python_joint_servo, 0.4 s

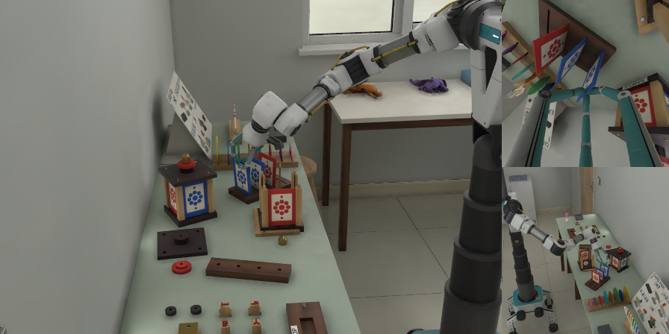R joints 56 37 -80 87 29 -92 19, 674 -347 130, 30 -52 -80, 83 56 -5, 1, tips 0 -7 199, 6 5 199, -4 5 199. Torso joints 501. Base. Camera 708 1389 872, -4 -92 -40, -100 5 -3
arm.servo_j([0.984, 0.651, -1.396, 1.522, 0.508, -1.614, 0.323])
arm.gripper.move(0.001)
arm.move_thumb(0.000, -0.007, 0.199)
arm.move_index(0.006, 0.005, 0.199)
arm.move_middle(-0.004, 0.005, 0.199)
torso.move(0.501)
base.move(0.000, 0.000, 0.000)

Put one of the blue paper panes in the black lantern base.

arm.servo_j([1.011, 0.773, -1.389, 1.725, 0.503, -1.571, 0.171])
arm.gripper.move(0.000)
arm.move_thumb(0.000, 0.003, 0.196)
arm.move_index(0.000, -0.002, 0.196)
arm.move_middle(0.004, -0.004, 0.195)
